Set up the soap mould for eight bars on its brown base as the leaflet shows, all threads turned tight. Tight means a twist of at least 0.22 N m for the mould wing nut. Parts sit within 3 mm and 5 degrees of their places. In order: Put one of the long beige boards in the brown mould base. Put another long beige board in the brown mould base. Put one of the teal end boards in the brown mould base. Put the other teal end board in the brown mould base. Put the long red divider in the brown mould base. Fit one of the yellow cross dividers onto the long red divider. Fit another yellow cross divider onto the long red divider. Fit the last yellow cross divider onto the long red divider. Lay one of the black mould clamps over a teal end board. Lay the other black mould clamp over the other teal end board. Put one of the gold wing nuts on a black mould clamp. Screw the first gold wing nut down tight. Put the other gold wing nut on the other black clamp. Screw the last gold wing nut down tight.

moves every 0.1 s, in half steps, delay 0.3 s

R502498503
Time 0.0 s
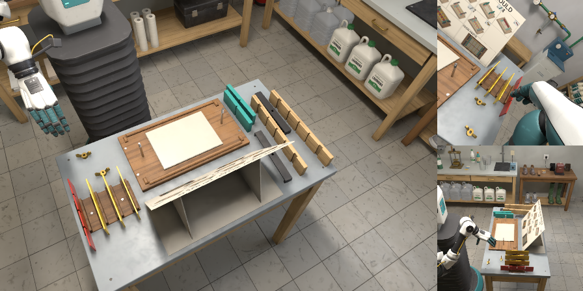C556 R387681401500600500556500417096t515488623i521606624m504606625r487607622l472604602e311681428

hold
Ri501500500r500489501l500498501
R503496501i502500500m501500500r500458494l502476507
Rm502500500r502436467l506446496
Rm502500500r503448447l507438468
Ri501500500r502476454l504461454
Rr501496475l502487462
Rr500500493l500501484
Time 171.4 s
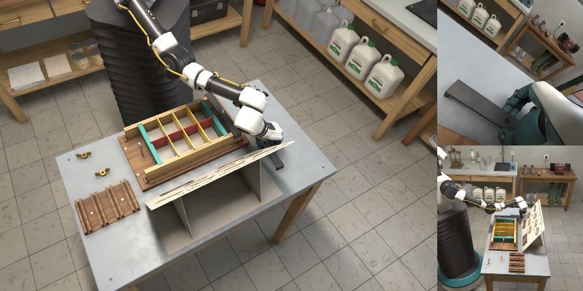C556 R550732418501600500590500544026t515525625i524566626m507565626r490540566l478539560e470675457

R500448512501512502500r500500497l501501497
R501426522500520500500
R502422531500530500500r500500497
R501428538500536500500r500500497l500500498
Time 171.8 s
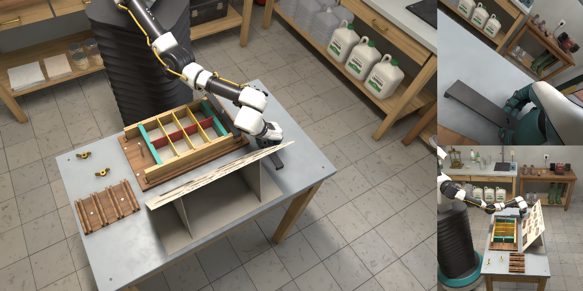C556 R549732418500600500591500542023t515527625i524564626m506565625r490540563l479539557e469676457

R503432537500538500500
R503436537500538500500r500501497l500500498
R505436536500538500500
R504436535500536500500
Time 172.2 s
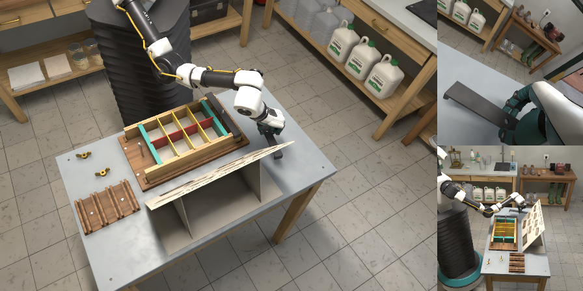C556 R550718423500600500597500524023t515527625i524564626m506565625r490540560l479540554e463683460

R502438536500536500500r499501499l500501499
R501454527500526500500
hold
R500490504r500502499l500501499
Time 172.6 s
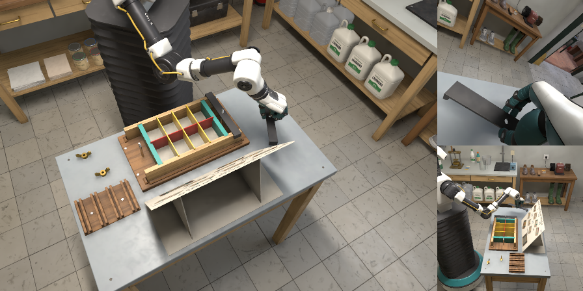C556 R551706430500600500600500498023t515527625i524564626m506565625r491541557l479540552e463687466

R498494501500500500500
hold
hold
B500500499
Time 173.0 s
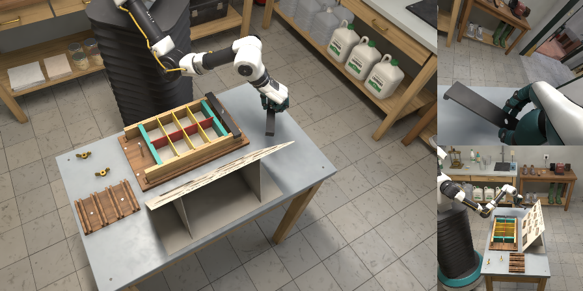C556 R551701433500600500599500486023t515527625i524564626m506565625r490542556l478541551e465688469

B500503491
B500507479
B499511466
B499515454
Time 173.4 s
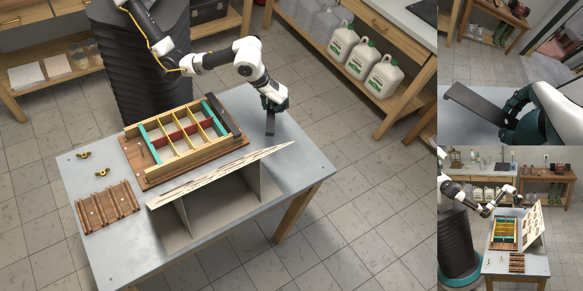C556 R551701433500600500599500486023t515527625i524564626m506565625r490543556l478542551e465688469

B499519443
B499522435
B499523429
B500524424
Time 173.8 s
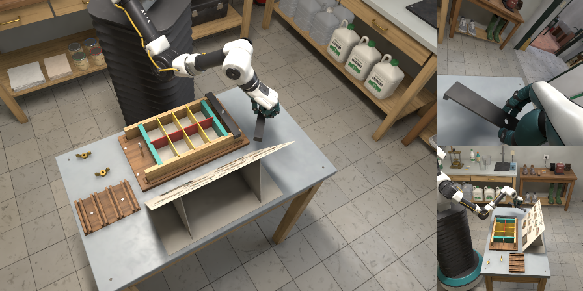C556 R540701426500600500597500477023t515527625i524564626m506565625r490543556l478542551e458688471

B500525423
B500525424
B500524428
B499521435
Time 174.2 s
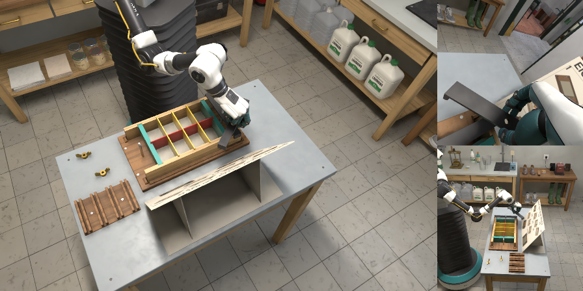C556 R515701416500600500590500457023t515527625i524564626m506565625r490543556l478542551e444688476

B499518443
B499515453
R498496501 B500512465
Rt501519494 B500507478
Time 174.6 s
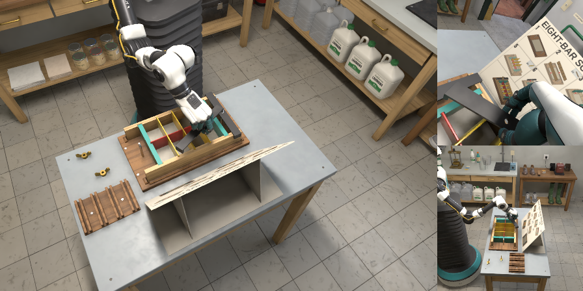C556 R488701410500600500579500439023t515527625i524564626m506565625r490543556l478542551e431688484

B500503491
hold
hold
hold
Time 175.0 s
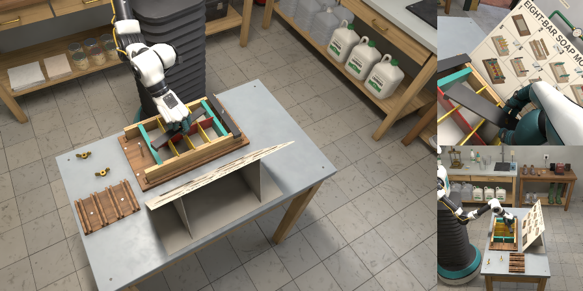C556 R473701410500600500572500430023t515527625i524564626m506565625r490543556l478542551e425688489

hold
R497494504500514500500
R493494504500530500500
R489494504500538500500
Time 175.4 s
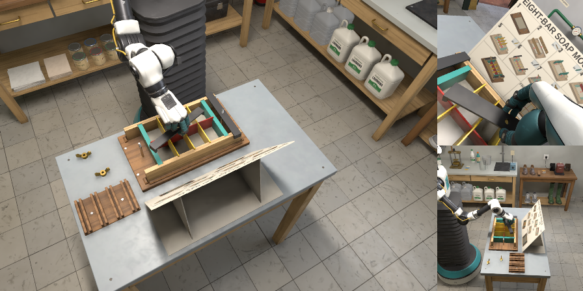C556 R473701409500600500572500430023t514527624i524564626m506565625r490543556l478542551e425688490

R489494504498538501500t503518495
R490496503498538501500
R490496503500538500500
R490494503500538500500
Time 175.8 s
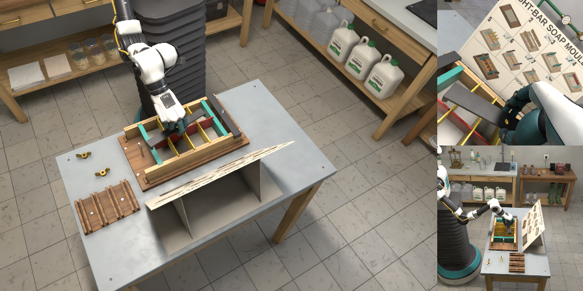C556 R472701410501600500559500419023t513527624i524564626m506565625r490543556l478542551e427690492

R488494502501538502500
R490496503501538502500
R490494503498538501500
R490494503498540501500
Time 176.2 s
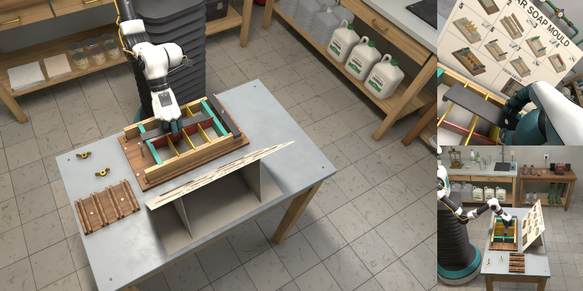C556 R469701409501600500536500407023t514527624i524564626m506565625r490543556l478542551e430691495

R489494504500540500500
R490494503500538500500
R488496502501538502500
R487496501501538502500
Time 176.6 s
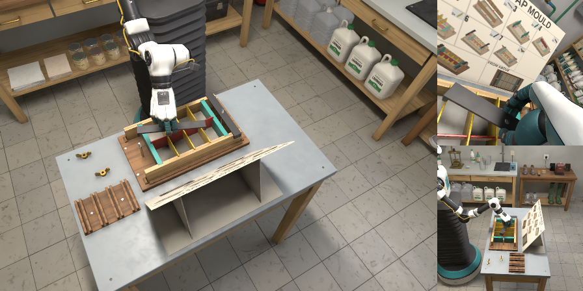C556 R467701409500600500509500400023t514527624i524564626m506565625r490543556l478542551e434691497

R484496500498538501500
R478496498498538501500t504519495i498488496
R475496496500538500500
R470496492500538500500
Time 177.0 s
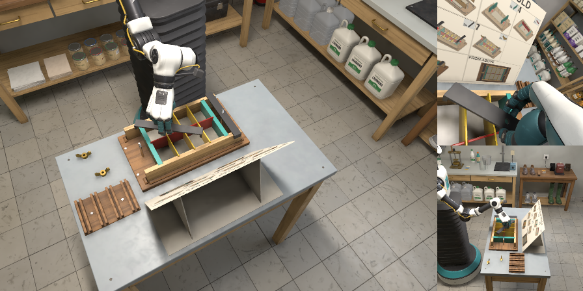C556 R465701409500600500482500402023t514527624i524564626m506565625r490543556l478542551e438690497

R466496489500538500500
R462498489501538502500
R459498489500536500500
R458498487498538501500
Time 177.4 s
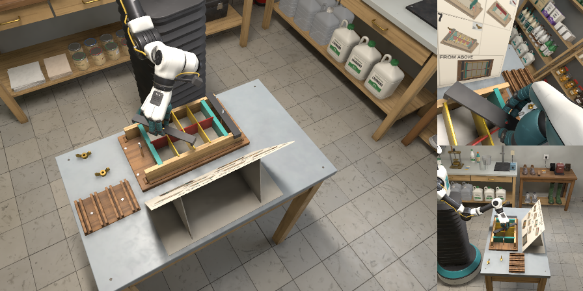C556 R460702408500600500457500410023t515526625i524564626m506565625r490543556l478542551e439688496

R457498485498538501500
R457498485500538500500
R457500485500538500500
R462516489501534502500
